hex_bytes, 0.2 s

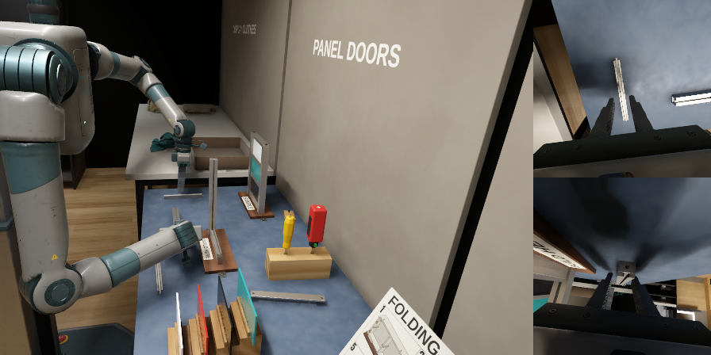R -258 656 1121, -25 47 85, -96 0 -28, 44. L -322 627 1453, -6 100 -2, 27 0 -96, 34. Base. Camera 676, 3 35 93, 100 -8 0

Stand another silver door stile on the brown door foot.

7FD801804800800800F8C800800800800800800BC5800800800
